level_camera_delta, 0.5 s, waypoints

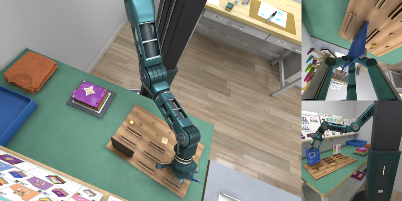R 262 696 8, 42 88 -21, 51 -3 86, 0, tips 0 -9 152, 5 3 152, -5 3 150. Base. Camera 863, 14 89 44, 99 -15 0

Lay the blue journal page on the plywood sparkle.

R447470536506518480532t500527482i470483472m529483475 B500500500
